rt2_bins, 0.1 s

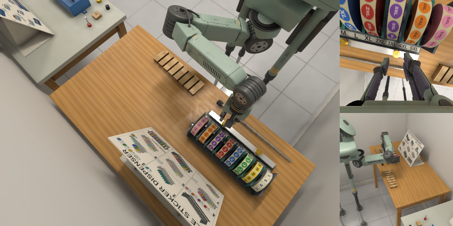R 561 144 109, 0 0 -100, 22 -98 0, 36. Base. Camera 896 174 904, -22 -26 -94, -70 72 -3

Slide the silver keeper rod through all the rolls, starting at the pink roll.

0 128 128 130 128 128 128 179 128 128 128
